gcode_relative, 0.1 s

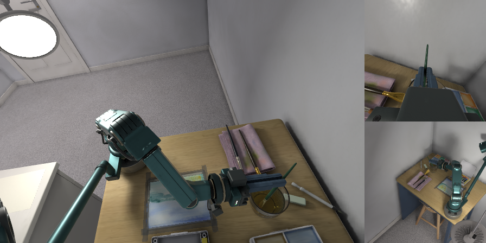R 444 -225 875, 97 8 -22, 12 -97 21, 6. Camera 265 -400 1350, -7 66 -75, 98 -8 -16

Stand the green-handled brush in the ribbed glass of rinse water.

G91 G1 X0.0 Y0.0 Z0.0 A0.0 B0.0 C0.0 S35.9
